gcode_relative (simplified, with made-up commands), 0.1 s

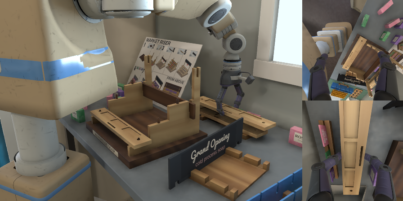R 518 -375 65, 0 0 -100, -87 49 0, 52, tips 0 -34 146, 0 35 146. L 259 74 324, 0 0 -100, 100 0 0, 126, tips 0 75 146, 0 -74 147. Base. Camera -438 -565 436, 84 44 -33, 45 -89 -4

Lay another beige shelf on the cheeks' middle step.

T1 G91 G1 X-3.0 Y3.6 Z24.7 A0.0 B0.0 C0.0 S37.2
